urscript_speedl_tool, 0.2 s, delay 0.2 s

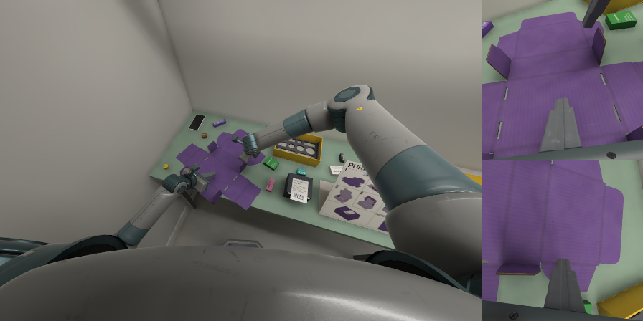R 45 745 509, 0 92 40, 60 -32 73, 0. L -148 766 401, 43 71 56, 80 0 -61, 0. Base. Head 3 57. Camera 807, 0 84 54, 100 0 0

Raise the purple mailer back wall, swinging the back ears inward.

speedl(in_tool([0.000, 0.000, 0.000, 0.00, 0.00, 0.00]), a=5) # right
rq_move(255) # right
speedl(in_tool([0.000, 0.000, 0.000, 0.00, 0.00, 0.00]), a=5) # left
rq_move(255) # left
set_base([0.000, 0.000, 0.00])
set_head([0.00, 0.00])
